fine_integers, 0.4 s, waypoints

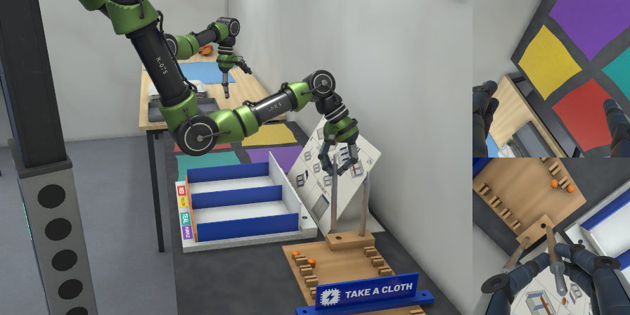R 582 -336 245, -2 1 -100, -60 80 2, 3, tips 0 -9 144, 12 12 146, -12 10 146. L 714 438 294, 47 16 -87, -82 -27 -50, 126, tips 0 75 145, 12 -74 147, -12 -74 147. Base. Camera -207 -1196 795, 44 80 -41, 87 -49 -2
58162,-33566,24499,9917,-29632,-308,257,0,-878,14378,1151,1181,14584,-1152,997,14560,71433,43753,29418,-21752,15769,-4224,12610,0,7518,14543,1152,-7410,14652,-1152,-7410,14652,0,0,0

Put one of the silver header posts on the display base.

56803,-28164,24626,13310,-28016,-915,0,0,1066,13319,1151,-715,13687,-1152,-538,13785,71429,43776,29411,-21753,15768,-4232,12610,0,7519,14543,1151,-7410,14652,-1152,-7410,14652,4,1,-3
